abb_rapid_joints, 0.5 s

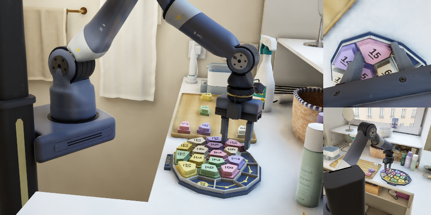R joints 73 49 71 0 60 -86, 215 -512 35, 1 -1 -100, 22 -98 1, 52. Torso joints 480. Base. Camera -629 -1000 414, 71 64 -29, 68 -74 4
MoveAbsJ [73.3,48.6,70.6,0.3,60.3,-86.0], vmax, fine, tool0;
g_MoveTo 52.1;
Set_torso [479.9];
Set_base [0.0,0.0,0.0];

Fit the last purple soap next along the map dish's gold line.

MoveAbsJ [70.0,41.1,76.7,0.2,61.8,-82.2], vmax, fine, tool0;
g_MoveTo 41.1;
